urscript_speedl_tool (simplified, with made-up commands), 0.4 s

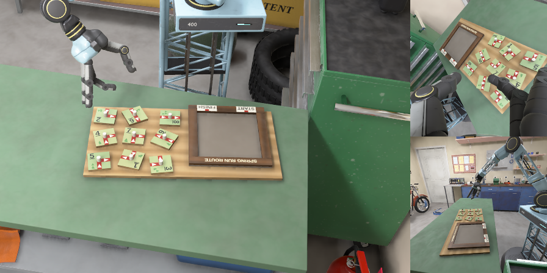R -193 1097 1259, 64 74 -20, -68 43 -60, 59, tips 0 -51 176, 30 123 159, 0 31 178, -30 123 159. Base. Camera 1320, 5 73 68, 100 -7 0

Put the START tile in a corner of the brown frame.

speedl(in_tool([0.048, 0.055, 0.079, -0.36, -0.44, 0.52]), a=5)
rq_move(195)
set_thumb([0.000, 0.033, 0.000])
set_index([0.000, 0.000, 0.000])
set_middle([0.000, -0.003, 0.000])
set_ring([0.000, 0.000, 0.000])
set_base([0.000, 0.000, 0.000])
